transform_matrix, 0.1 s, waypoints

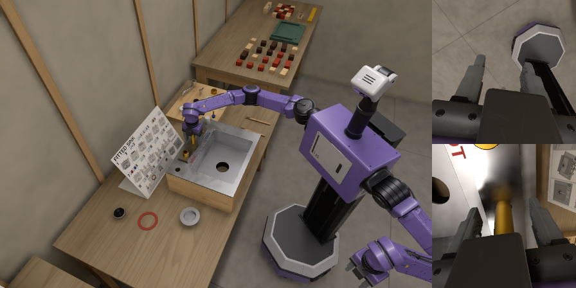R 541 -500 204, 0 0 -100, 65 -76 0, 67. L 340 399 326, 0 0 -100, 0 -100 0, 51. Base. Camera 884 439 1323, -30 -58 -76, -89 45 0
right matrix: 0.759 0.651 0.004 0.541 0.651 -0.759 -0.001 -0.500 0.003 0.003 -1.000 0.204; gripper: 0.067
left matrix: 1.000 0.000 0.002 0.340 0.000 -1.000 0.000 0.399 0.002 0.000 -1.000 0.326; gripper: 0.051
base: 0.000 0.000 0.000

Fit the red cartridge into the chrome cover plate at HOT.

right matrix: 0.614 0.790 0.004 0.527 0.790 -0.614 0.000 -0.514 0.003 0.003 -1.000 0.252; gripper: 0.063
left matrix: 1.000 0.000 0.000 0.340 0.000 -1.000 -0.001 0.399 0.000 0.001 -1.000 0.326
base: 0.001 0.000 0.001
